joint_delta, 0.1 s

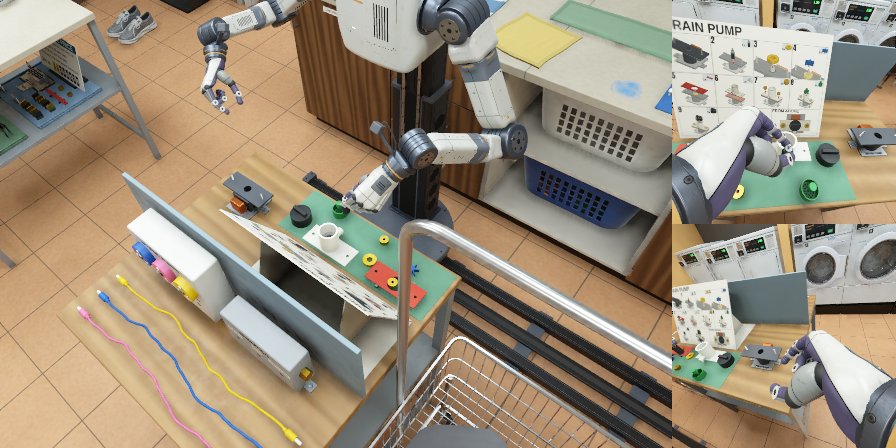R joints -16 47 19 123 84 -59 27, 433 -270 187, 0 74 -67, 100 0 0, 21, tips 15 22 124, 15 72 125, 6 43 75, -10 40 67, -21 39 60. L joints -4 29 1 128 41 -67 48, 478 191 145, 15 -65 -74, -97 -23 1, 2, tips 15 -34 124, 16 -58 125, 7 -44 63, -10 -42 56, -22 -42 51. Torso joints 818. Base. Camera 1075 786 1146, -41 -45 -79, -65 75 -8

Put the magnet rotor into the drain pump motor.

R500500501500501500500501t500500500i500500500m500500499r500500500l500500500 L580452400468452483506498t501489497i502511496m500499500r500499500l500500500
